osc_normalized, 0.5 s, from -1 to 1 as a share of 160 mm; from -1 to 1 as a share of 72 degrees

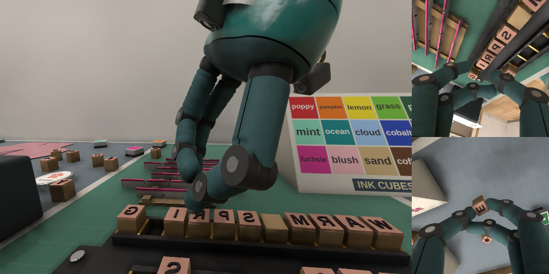R 584 -503 73, 1 1 -100, -34 -94 -1, 0, tips 0 -14 145, 12 15 147, -12 -11 127. L 300 31 69, 4 42 -91, -88 -42 -23, 7, tips 0 21 146, 12 -20 146, -12 13 126. Base. Camera 183 8 124, 98 9 -19, 9 -100 0

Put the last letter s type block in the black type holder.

[-0.341, 0.527, 0.517, -0.004, -0.004, 0.191, 0.99, 0.000, 0.000, 0.000, 0.000, 0.000, 0.000, 0.000, 0.000, 0.000, 0.175, 0.235, 0.064, -0.067, 0.003, 0.016, 0.89, 0.000, 0.000, 0.000, 0.000, 0.000, 0.000, 0.000, 0.000, 0.000, 0.000, 0.000, 0.000]
